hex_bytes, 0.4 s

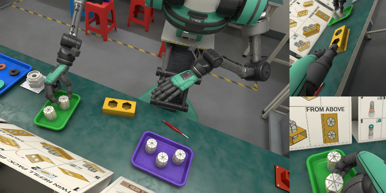R -257 621 495, 29 86 -41, -82 0 -57, 30, tips 15 25 124, 24 70 125, 6 70 125, -10 40 61, -21 40 55. L 184 617 556, -13 99 -7, 90 15 41, 28, tips 55 -104 74, 26 -141 100, 4 -153 102, -17 -145 97, -40 -121 88. Base. Camera 1470, 8 75 65, 99 -11 0

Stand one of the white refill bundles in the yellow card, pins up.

847802787800800800D6C80080080080080080080080080080280C7E37F97FF7E2800800800800800800B3B8008008008008008008008008008008008008007EF7F0800800800
